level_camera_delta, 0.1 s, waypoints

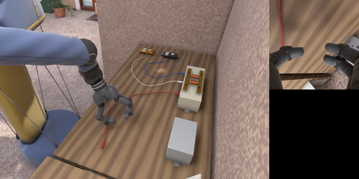R -58 624 553, 43 89 -17, 90 -39 20, 44, tips 0 -34 159, 15 33 160, -15 33 160. Camera 707, 1 63 77, 100 -1 0

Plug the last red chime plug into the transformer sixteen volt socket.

R474509475508513512499t500499501i500500500m500501499
